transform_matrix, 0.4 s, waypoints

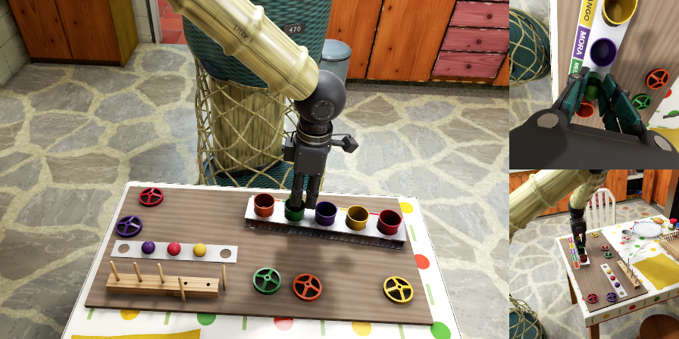R 600 -143 804, 0 -1 -100, 87 -50 0, 27. Camera 1097 -445 1401, -68 26 -68, 35 94 2
matrix: 0.497 0.868 -0.001 0.600 0.868 -0.496 -0.010 -0.143 -0.009 0.004 -1.000 0.804; gripper: 0.027

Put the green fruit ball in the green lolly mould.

matrix: 0.497 0.868 -0.002 0.601 0.868 -0.497 -0.005 -0.144 -0.005 0.001 -1.000 0.801
